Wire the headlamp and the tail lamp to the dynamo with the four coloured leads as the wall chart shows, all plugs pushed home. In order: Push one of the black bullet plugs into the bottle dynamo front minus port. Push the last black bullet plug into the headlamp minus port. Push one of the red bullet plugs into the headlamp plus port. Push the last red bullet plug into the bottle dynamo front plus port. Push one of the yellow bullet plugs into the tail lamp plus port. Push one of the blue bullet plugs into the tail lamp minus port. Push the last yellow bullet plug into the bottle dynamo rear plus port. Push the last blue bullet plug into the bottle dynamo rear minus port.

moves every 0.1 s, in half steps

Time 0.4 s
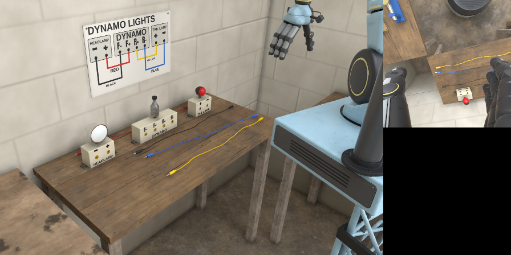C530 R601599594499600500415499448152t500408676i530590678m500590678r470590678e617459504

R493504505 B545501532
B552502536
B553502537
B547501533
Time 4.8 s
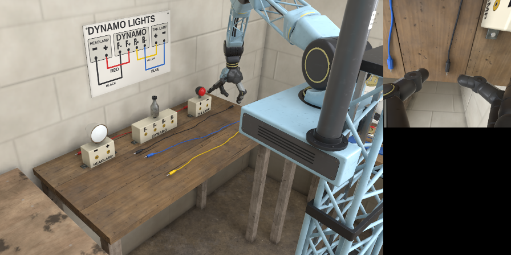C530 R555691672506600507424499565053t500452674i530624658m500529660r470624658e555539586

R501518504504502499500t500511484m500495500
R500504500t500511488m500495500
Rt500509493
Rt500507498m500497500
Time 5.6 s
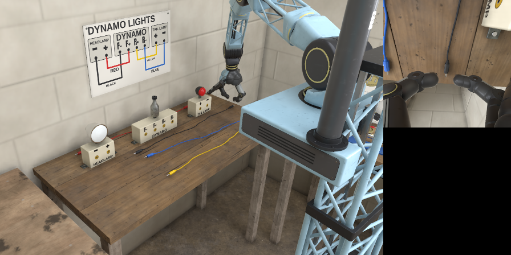C530 R555693672506599509425498566025t500473658i530624658m500521660r470624658e554541586

Rt500500499m500499500
Rt500502499i500499500m500494498r500499500
Rt500501500i500501499m500499500r500501499
Rt500502500m500498499
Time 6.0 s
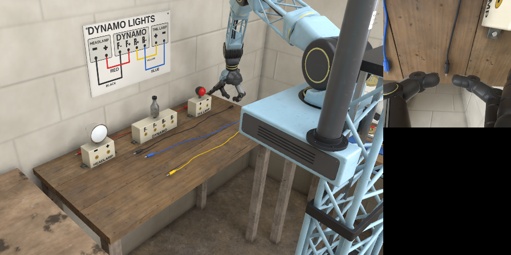C530 R555693672506599509425498566020t500475658i530621660m500518659r470621660e554541586

R502502500i500503497m500503501
R502510500500504500500i500504496r500504496
R502522502500508500500t500501500
R502534502500508500500i500503497
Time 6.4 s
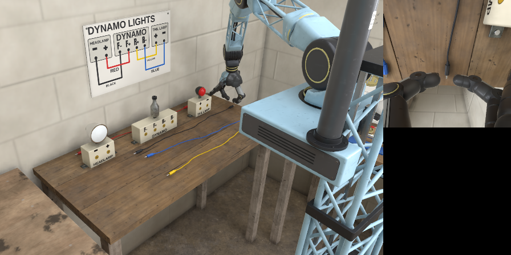C530 R555697673506599509427499569021t500476658i530621660m500521660r470622660e554543587

R502538500500506500500r500504496
R502530500r500503497
R500516500i500503497
R500506500
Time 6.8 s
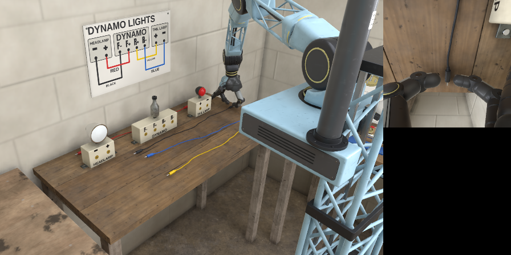C530 R556702673507599508429499570021t500476658i530620662m500521660r470621660e554549588

Ri500503497
Ri500503497r500503497
Ri500503497
R500502500i500503497
R500504500i500503497r500503497
R502506502
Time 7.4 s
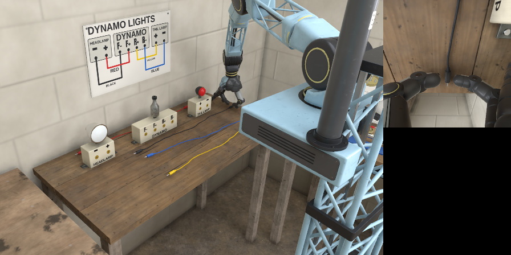C530 R556703673506599509428499570021t500476658i530617664m500521660r470620661e554549588

R502506502i500505496r500503497
R500508500r500503497
R498508500r500503497
R500508500i500505496r500503497
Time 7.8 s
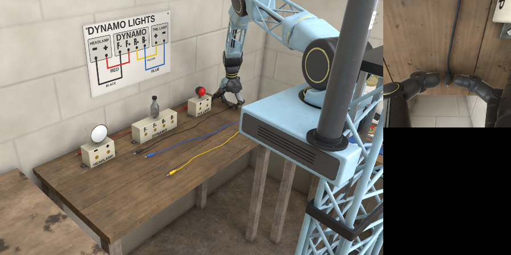C530 R556704673506599508428499570021t500476658i530620662m500521660r470618663e554551588

R500506500i500504496
R500508500
R500508500i500504496
R500508498
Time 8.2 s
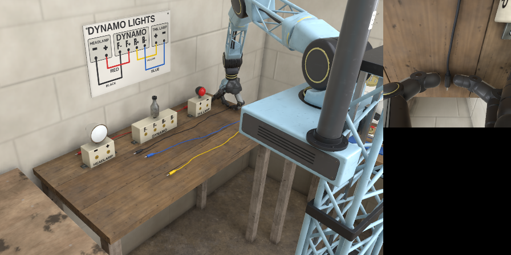C530 R556706673506599509428499570021t500476658i530621661m500521660r470616665e554553589

R500508498
R500508498i500503498
R500500500i500503497
Ri500503497
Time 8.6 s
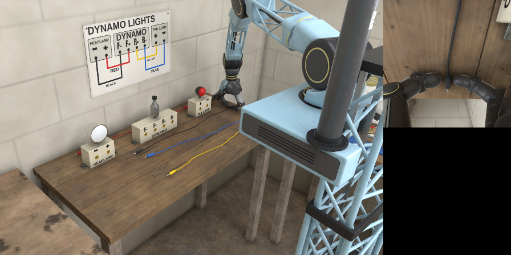C530 R556707673506599509429498570021t500477657i530623659m500521660r470616665e554553589

hold
Ri500501499
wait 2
Rr500509492
R500502500t500504500m500496500
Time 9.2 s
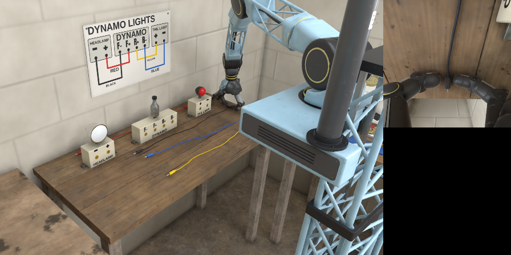C530 R556707673506599509428499570021t500477657i530625657m500521660r470617663e554553589

Rt500505500m500495500
hold
Rt500503501m500496501
Rt500503501m500496501
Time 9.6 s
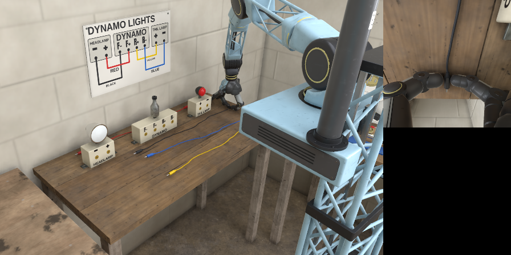C530 R556707673506599509428499570012t500481657i530625657m500516660r470620661e554553589

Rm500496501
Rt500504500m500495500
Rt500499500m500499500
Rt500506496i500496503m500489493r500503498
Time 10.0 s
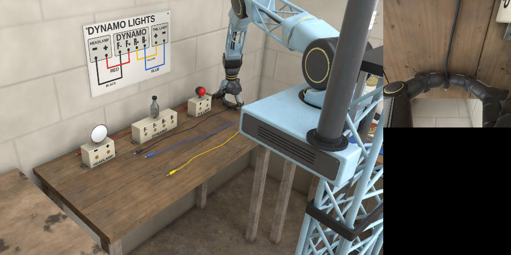C530 R556707673506599509428499570007t500483658i530625657m500513661r470620661e554553589

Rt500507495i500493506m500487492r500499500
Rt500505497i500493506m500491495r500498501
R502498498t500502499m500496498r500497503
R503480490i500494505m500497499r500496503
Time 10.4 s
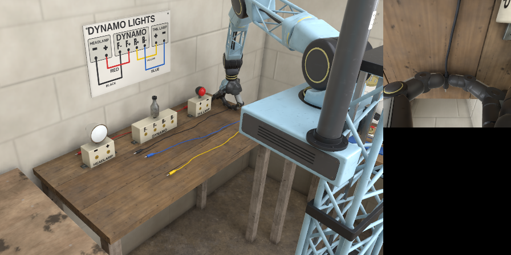C530 R556707673506599509429498570005t500483657i530621660m500512659r470619662e554553589

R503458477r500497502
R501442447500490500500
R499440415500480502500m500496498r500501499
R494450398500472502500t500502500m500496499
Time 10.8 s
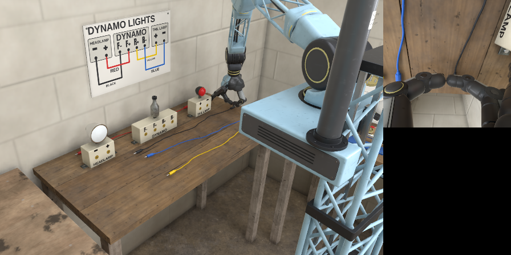C530 R556696662505599510424497564000t500485656i530616664m500509658r470616664e555536585

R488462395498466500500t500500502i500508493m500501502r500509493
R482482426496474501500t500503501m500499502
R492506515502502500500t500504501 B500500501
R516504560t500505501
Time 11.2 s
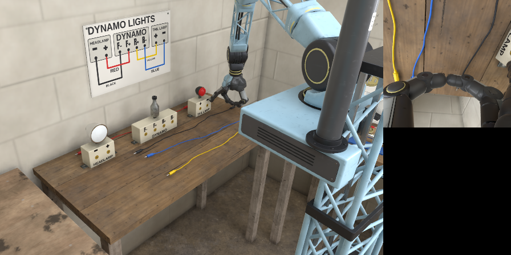C530 R558692654504599512421496561000t500487658i530610668m500508660r470624657e556526582

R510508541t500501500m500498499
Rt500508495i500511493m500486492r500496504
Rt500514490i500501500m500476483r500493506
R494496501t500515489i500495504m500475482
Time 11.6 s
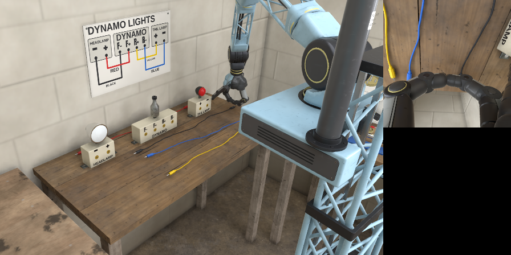C530 R558692656504599512421496561000t500489657i530617663m500506659r470621660e557528583

R495486511t500506494i500501499m500488490r500498501
R494482527500500500500t500493499i500506495m500506498r500504496
R490500558498510498500t500486501i500510492m500517501r500507494
R489526572496520497500t500486502m500517503
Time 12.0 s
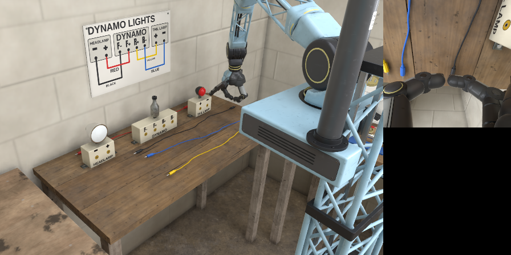C530 R556691665505599510425497566010t500482657i530623659m500515658r470623658e556531584

R491538552496518499500t500490502
R497528521498510500500t500496501m500505501
R503512504m500501500
hold
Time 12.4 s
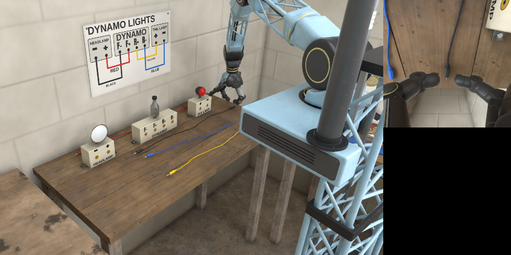C530 R556696669506599508429499571024t500475658i530625657m500523660r470625657e554542586

R500502498502500500500t500501500m500499500
hold
hold
Rt500501500m500499500
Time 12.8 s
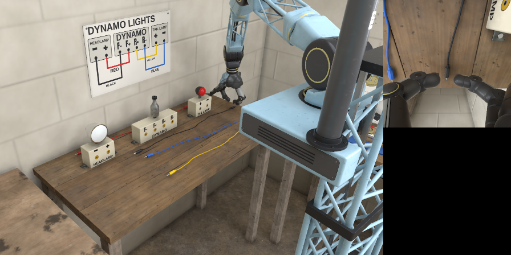C530 R556696669506599509429498571022t500476658i530625657m500522660r470625657e554541586

hold
R503504504500502500500
R505512505
R505524505500504500500
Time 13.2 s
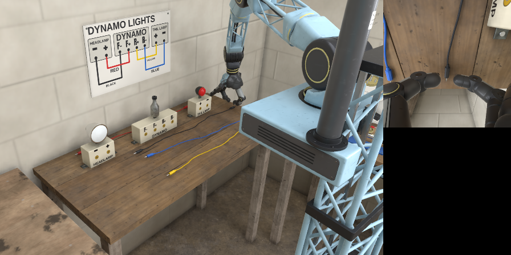C530 R556698670506599509430498572021t500476658i530625657m500521660r470625657e554543587

R503532504500508500500
R503536504
R500536502500502500500
R500528500
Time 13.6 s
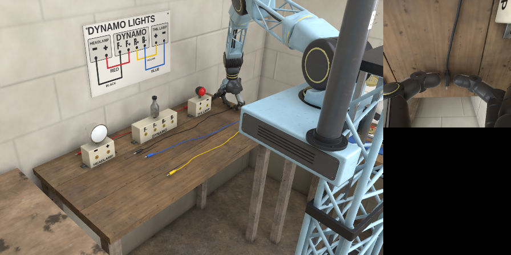C530 R557705671507599508433499574021t500476658i530625657m500521660r470625657e554550588

R500518498
R500508500
hold
hold
R502504498t500502500m500498500
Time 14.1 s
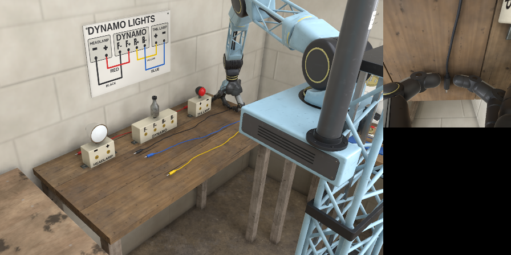C530 R557707671507599508433498574021t500477657i530625657m500521660r470625657e554552589

Rt500504501m500496501
hold
R502504500t500504501m500496501
Rt500503500m500495500
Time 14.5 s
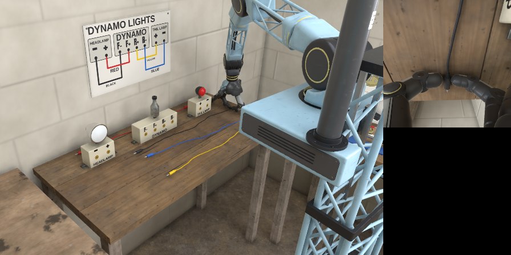C530 R557707671507599508433498574014t500480657i530625657m500517660r470625657e554551589

Rt500503500m500495500
Rt500503500m500495500
Rt500503501m500499501
Rt500504497i500498502m500491495r500497503
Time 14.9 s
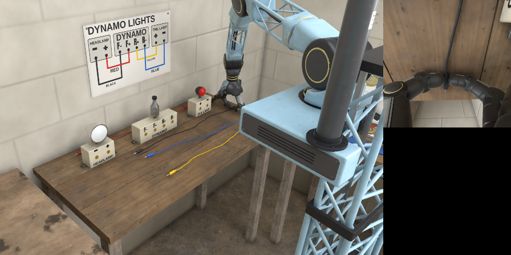C530 R557707671507599508433498574007t500483657i530625657m500513660r470625657e554551589

Rt500511493i500495505m500481487r500493506
Rt500516489i500491507m500473480r500493506
R500498498i500491507m500475482r500492506
R499480490t500516491m500474483r500492506
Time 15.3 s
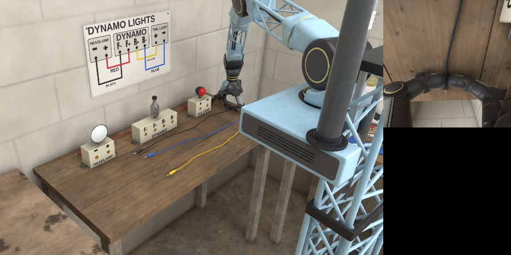C530 R557707671506599509433498574003t500485656i530621660m500511658r470618663e555551589

R497458478i500492506r500492506
R487440451500488500500i500492506r500492505
R479436420500476500500t500516490i500492505m500473481r500492505
R469444401500466500500i500492505r500492505
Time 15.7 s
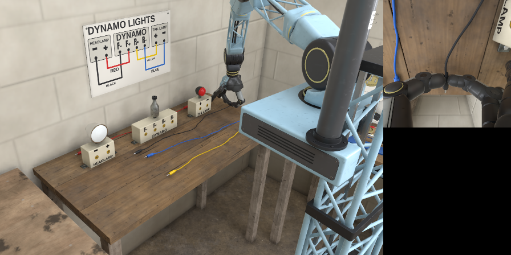C530 R555696660505599510427497568003t500485656i530611668m500511659r470608670e554535584

R459458392498460500500i500492505r500492505
R437474379496452503500i500491504r500493504
R406480353496436503500
R430472384502442502500
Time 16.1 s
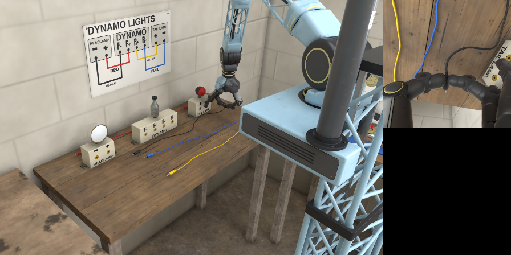C530 R544688637502599511411497545003t500485656i530598675m500511659r470600675e552518576

R444488399498450502500i500497502r500498501
R447494404496454503500
R434492400498456502500
R428494401498456502500
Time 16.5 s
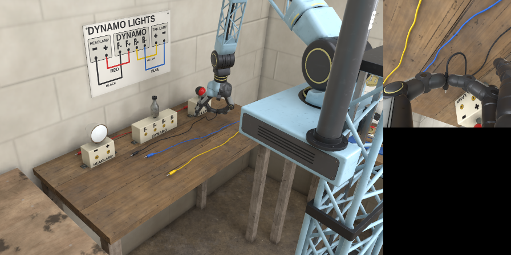C530 R533686618497599510401496515003t500485656i530595676m500511659r470598675e549509570

R427498407498458502500
R423502409496458503500
R419502408496458501500
R416504412498458500500
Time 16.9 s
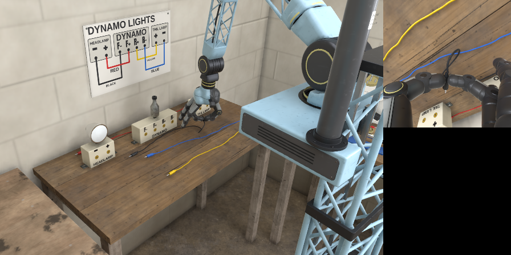C530 R517686597493599508402494483003t500485656i530595676m500511659r470598675e541507563

R412508419498458502500
R411512421496458503500
R409514425496458503500
R404518432498458502500
